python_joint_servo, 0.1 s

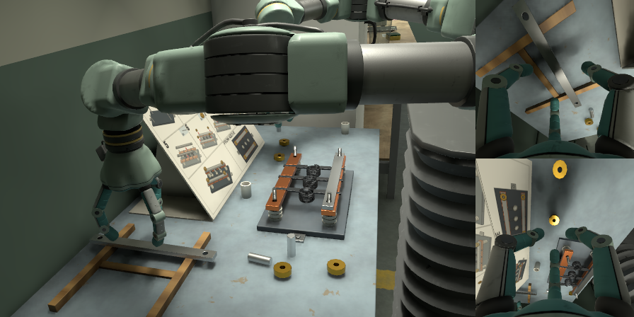R joints 98 44 -97 103 -118 106 43, 499 -233 965, 0 0 -100, -95 32 0, 40, tips 0 -28 147, 25 14 147, -24 14 147. L joints 95 23 -108 57 -105 94 -86, 640 211 913, 0 -1 -100, 0 -100 1, 84, tips 0 55 147, 41 -24 147, -41 -24 147. Torso joints 351. Base. Camera 272 738 1289, 31 -87 -39, -95 -30 -8
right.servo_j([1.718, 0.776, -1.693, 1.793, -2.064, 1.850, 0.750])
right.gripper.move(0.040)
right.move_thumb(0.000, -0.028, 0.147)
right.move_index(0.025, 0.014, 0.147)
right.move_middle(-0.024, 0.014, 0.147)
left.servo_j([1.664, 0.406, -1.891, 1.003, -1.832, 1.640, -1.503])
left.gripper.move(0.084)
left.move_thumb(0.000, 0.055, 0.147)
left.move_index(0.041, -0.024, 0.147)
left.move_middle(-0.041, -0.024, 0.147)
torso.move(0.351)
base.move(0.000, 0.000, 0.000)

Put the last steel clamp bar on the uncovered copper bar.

right.move_thumb(0.000, -0.027, 0.146)
right.move_index(0.025, 0.014, 0.146)
left.servo_j([1.655, 0.386, -1.897, 0.966, -1.828, 1.646, -1.540])
left.gripper.move(0.065)
left.move_thumb(0.000, 0.047, 0.147)
left.move_index(0.031, -0.018, 0.147)
left.move_middle(-0.031, -0.018, 0.147)
